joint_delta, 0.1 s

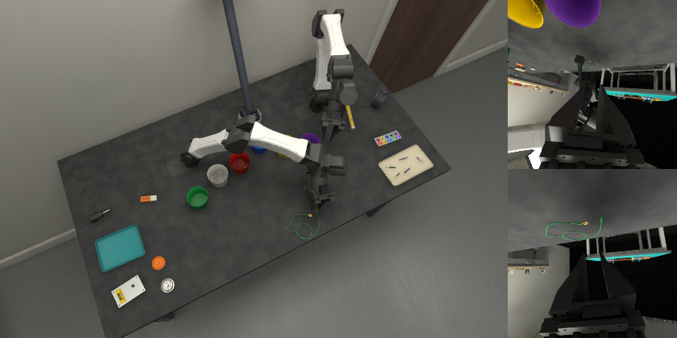R joints 49 47 57 53 133 50, 471 38 866, 70 -23 -67, 22 97 -11, 25. L joints 22 -36 128 44 77 -11, 282 181 969, 56 -45 -70, 62 78 -1, 26. Camera 704 -323 2033, -37 18 -91, 44 90 0

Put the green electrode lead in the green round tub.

R500507497498496506501
